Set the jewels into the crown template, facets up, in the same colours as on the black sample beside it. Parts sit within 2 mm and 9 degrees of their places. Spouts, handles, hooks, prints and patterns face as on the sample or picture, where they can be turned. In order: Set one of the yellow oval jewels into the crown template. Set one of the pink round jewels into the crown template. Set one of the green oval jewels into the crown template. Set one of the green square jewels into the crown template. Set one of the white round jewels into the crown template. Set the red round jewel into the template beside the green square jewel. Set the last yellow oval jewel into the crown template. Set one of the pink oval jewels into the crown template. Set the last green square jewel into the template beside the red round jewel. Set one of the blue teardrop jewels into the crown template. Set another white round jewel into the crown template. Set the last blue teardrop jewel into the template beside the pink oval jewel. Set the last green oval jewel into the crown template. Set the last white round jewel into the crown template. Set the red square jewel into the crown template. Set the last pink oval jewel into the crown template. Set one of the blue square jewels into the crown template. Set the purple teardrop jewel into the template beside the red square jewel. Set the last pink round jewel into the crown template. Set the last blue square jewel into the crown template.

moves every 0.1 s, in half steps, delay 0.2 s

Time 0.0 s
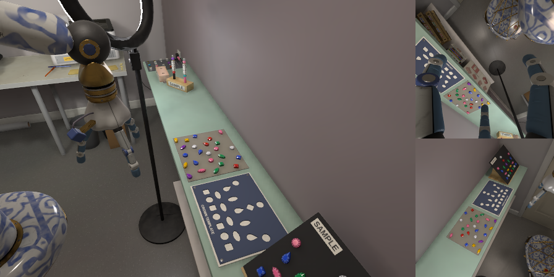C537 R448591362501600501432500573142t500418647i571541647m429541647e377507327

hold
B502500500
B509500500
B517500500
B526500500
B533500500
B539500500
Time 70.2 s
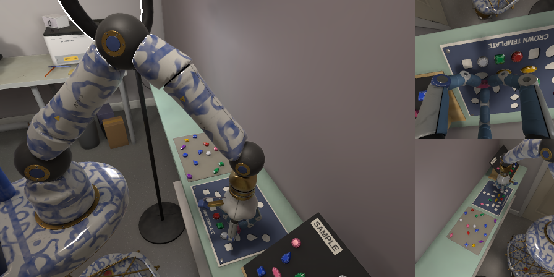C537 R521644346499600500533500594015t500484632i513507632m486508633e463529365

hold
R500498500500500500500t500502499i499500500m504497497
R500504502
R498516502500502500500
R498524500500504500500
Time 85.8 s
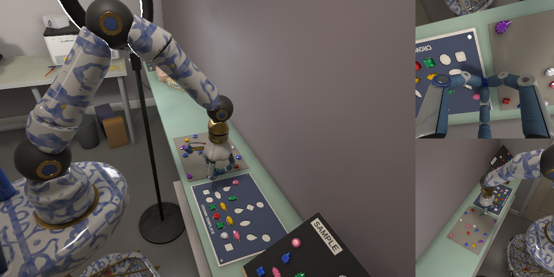C537 R512644394500600500555500584013t500485632i512507632m487507632e451527388

R526502468500546500500
R518502477500532500500
R511504486500518500500
R505502495
R500500500498502498500
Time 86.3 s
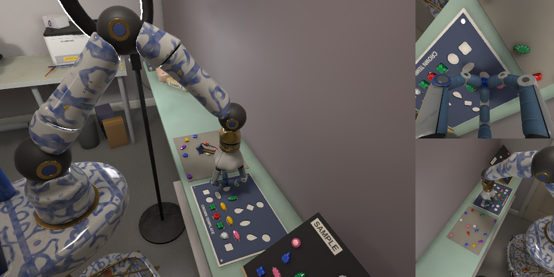C537 R517645387500600500578500562013t500485632i512507632m487507632e455530389

Ri497497498
R500498500500500500500
hold
R500500500
R498506502
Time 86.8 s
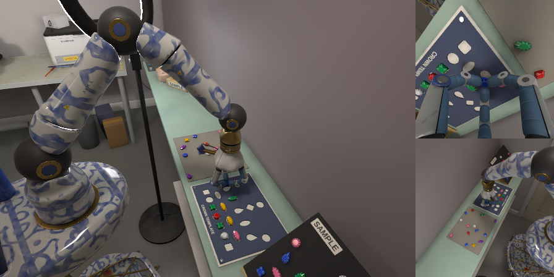C537 R517645387500600500579500562013t500485632i512507632m488507632e454530389

R500514502
R500520500
R500522500
R500518500
R500514500
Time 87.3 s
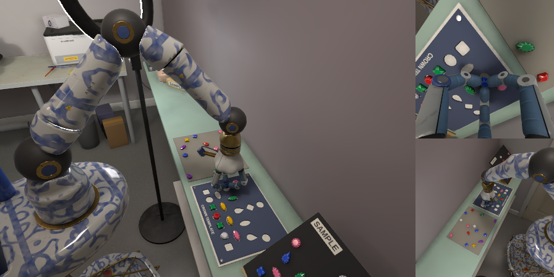C537 R517648388500600500578500562013t500485632i512507632m488507632e456532390

R500510500
R500506500
hold
hold
R500500500i498498499m502497498
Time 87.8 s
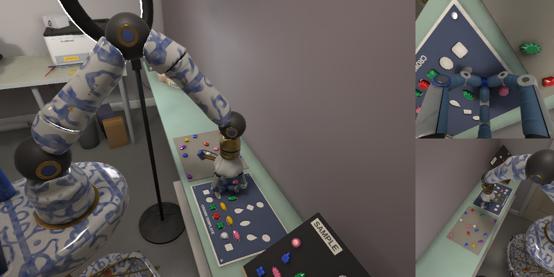C537 R517651388500600500578500562013t500485632i512507632m488507632e457533390

Rt500501499i499499499m501499499
Rt500499500i501500500m500501500
Rt500498500i501501500m499501500
Rt500497500i502502500m498502500
Rt500497500i504503500m496502500
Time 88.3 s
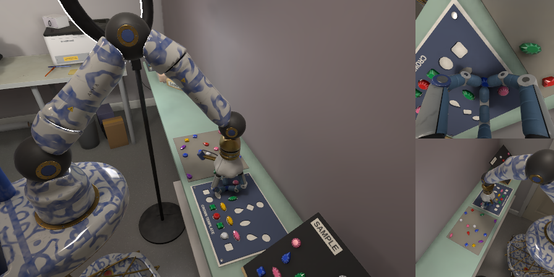C537 R517651388500600500578500562014t500484632i513507632m487507632e457533390

Rm497502500
hold
hold
R500488500
R500478502
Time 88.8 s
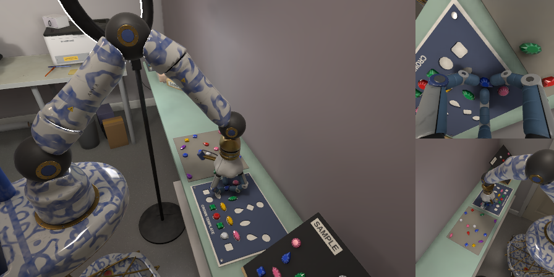C537 R517651388500600500578500562022t500481632i517510632m484509632e457533390

R495476515
R488480534500496500500
R480484555500494500500
R475486573500492500500
R473490585500490500500
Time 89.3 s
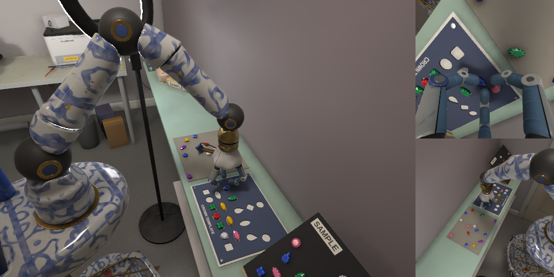C537 R515646394500600500577500564022t500481632i517510632m484509632e453530392

R470494592500488500500
R469498596500488502500
R469500596500490500500e475512540
R471504584500492500500e477512539
R475506573502492500500e482512531
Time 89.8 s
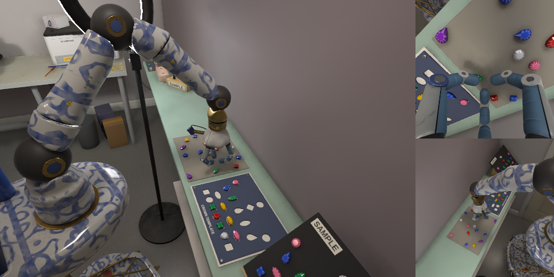C537 R507644419500600499571500571022t500481632i517510632m484509632e446531401

R482508556502492500500
R487508538
R493506517
hold
R500498500
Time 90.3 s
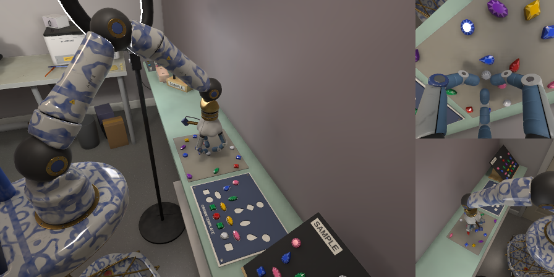C537 R502646432500600500567500574022t500481632i517510632m484509632e443534407

R500498500
hold
hold
R500510500
R500518500
R500522500
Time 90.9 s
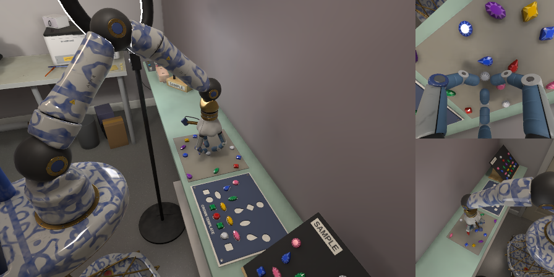C537 R502646432500600500567500574022t500481632i517510632m484509632e443534407

R500520500
R500516500
R500510500
hold
hold
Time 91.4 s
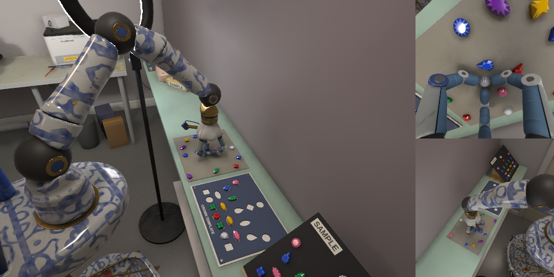C537 R502651432500600500567500574022t500481632i517510632m484509632e445537408

hold
Rt500505500i496498500m504498500
hold
Ri496498500
Rt500499500i499499499m501500499
Rt500501499i497498497m503498498
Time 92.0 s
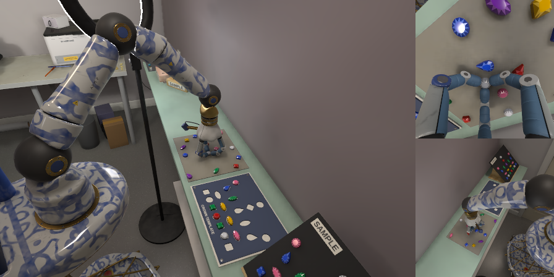C537 R502652432500600500567500574016t500485632i514508633m486508632e445537408

Rt500502498i496497496m504498497
Rt500503498i496498498
Ri497498499
R500496500
R500486500m503497499
R500478490
R500474474500496500500
R500476453500492500500
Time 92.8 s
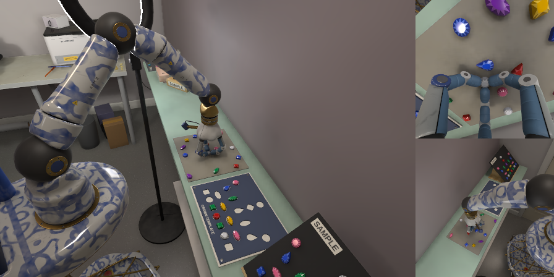C537 R502649431500600500567500574015t500485632i514508632m487507632e444535407

R501480433500490502500
R500486419500490502500
R501490409500488500500
R500492403500486500500
R500494403500486500500
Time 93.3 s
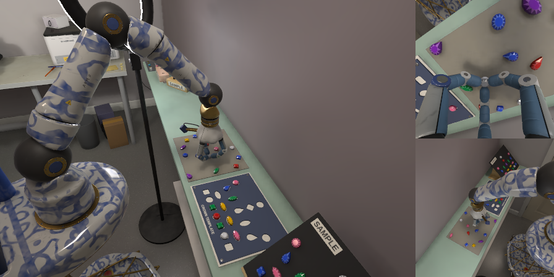C537 R503645416500600501561500579015t500485632i514508632m487507632e444527397

R500498403498486502500
R502500403498486502500
R501502409500488502500
R500502417500490500500
R501502433498492500500
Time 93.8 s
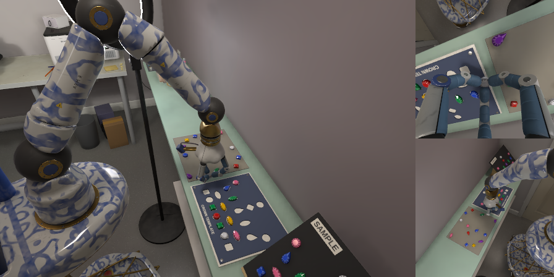C537 R503644390500600500550500586015t500485632i514508632m487507632e447523384

R500504453498494500500
R500504474500496500500
R500500488500498500500
hold
R500500500m503497497
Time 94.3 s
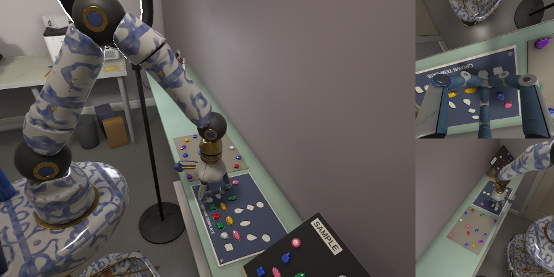C537 R503645376500600501545499589015t500485632i514508632m487507632e449522378

hold
R500506500
R500514500
R500520500e512512512
R500522500e512512512
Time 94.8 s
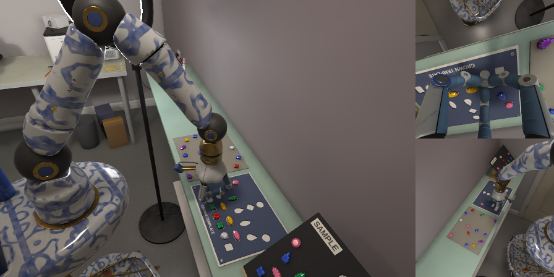C537 R503646376500600500545500589015t500485632i514508632m487507632e450523379

R500520500
R500514500
R500510500
R500506500
R500502500
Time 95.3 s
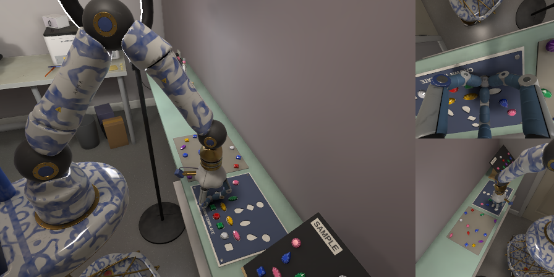C537 R504651376500600500545500589015t500485632i514508632m487507632e452525380

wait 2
R500502500t500502499i498499499m502498498
Rt500501500i499499500m501499500
Rt500499500i501500500m500501500
Rt500498500i501501500m499501500
Rt500497500i502501500m498501500
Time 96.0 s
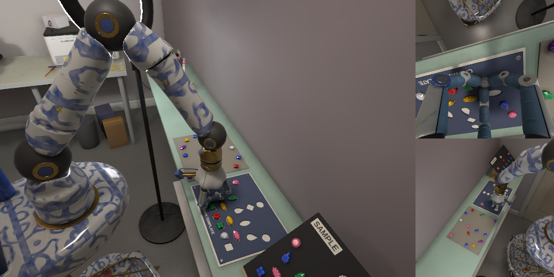C537 R504651376500600500545500589016t500484632i514508632m486507632e453525380

Ri502502500m498501500
Rm498501500
Rt500499500i502501500m498501500
R500498500
R500488500
R500478502500502500500
R498478512500512500500i500500501m500501501
R496482526500526500500t500500501
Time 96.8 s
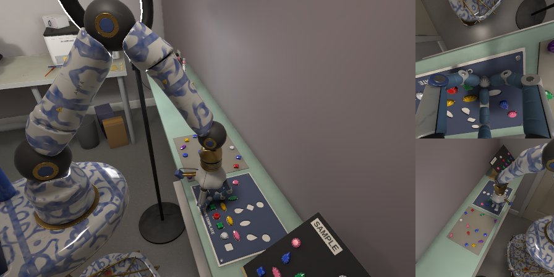C537 R504650376500600500545500589022t500481632i517509632m484509632e451524380

R493486543500540500500
R491490555498552500500
R491492565498560500500
R490492571500566500500
R487494573500568500500
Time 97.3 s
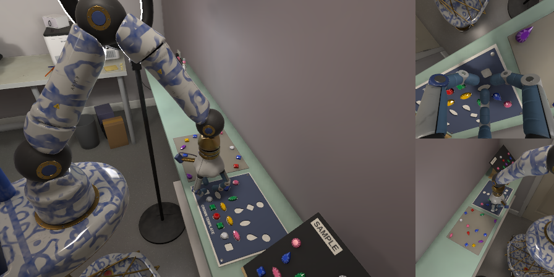C537 R502646386500600500572500569022t500481633i517509633m483510633e445524388

R487498573500568500500
R489498573500568498500t500499500
R490498571500568498500
R488500571500568500500e471520552
R488502571500568500500e470524554
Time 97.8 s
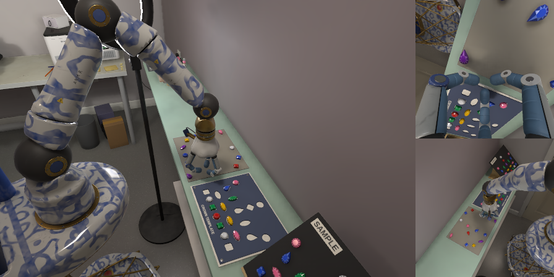C537 R499645406500600500599500514022t500481633i517509633m483510633e438527401

R489502573500570498500e471526550
R490504571500568498500e472526546
R489504563502562498500e475528540
R490506557502554500500
R493506541500540500500
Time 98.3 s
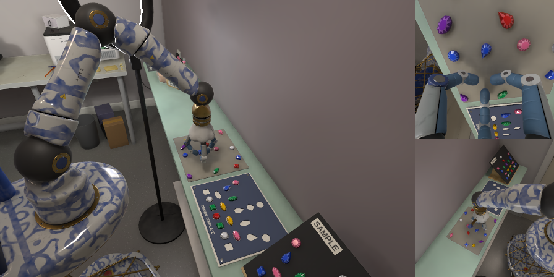C537 R495645426500600500586500449023t500480633i517509633m483510633e431534414

R495506528500526500500
R498504514500514498500
hold
hold
hold
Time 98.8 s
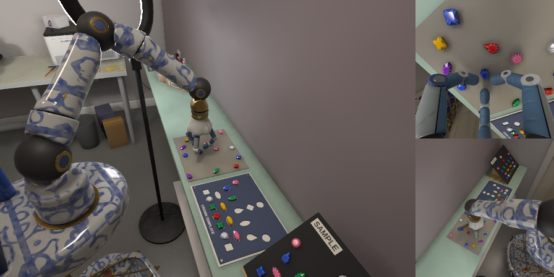C537 R494647433500600500573499431023t500480633i517509633m483510633e428538418

R500508498
R500518498
R500522500
R500518500
R500514500
